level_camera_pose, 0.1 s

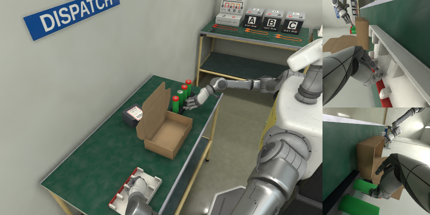R 128 832 995, -82 48 30, -34 0 -94, 31, tips 13 18 134, 17 84 135, 7 47 80, -11 43 71. L -180 917 497, -66 63 41, -52 0 -85, 0, tips 17 -39 134, 18 -61 136, 7 -47 73, -11 -44 64. Base. Camera 939, -2 65 76, 100 3 0
R532708499418548530466500406031t500500500i500500500m500500500r500500500 L455729374434563541448500415000t500500500i500500500m500500500r500500500 B500500500

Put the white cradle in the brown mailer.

R532708499418548530466501406031 L455728374t504468484i507534481m500500497r500499497
